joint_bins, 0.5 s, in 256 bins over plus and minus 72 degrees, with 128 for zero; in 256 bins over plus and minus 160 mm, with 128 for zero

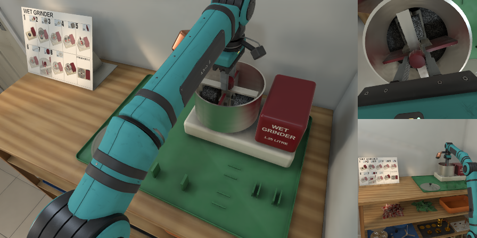R joints -10 23 58 0 99 -91, 858 136 194, 0 0 -100, -98 -18 0, 36. Base. Camera 383 -163 667, 44 50 -75, 67 -74 -10

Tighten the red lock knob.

128 128 128 128 128 229 0 128 128 128
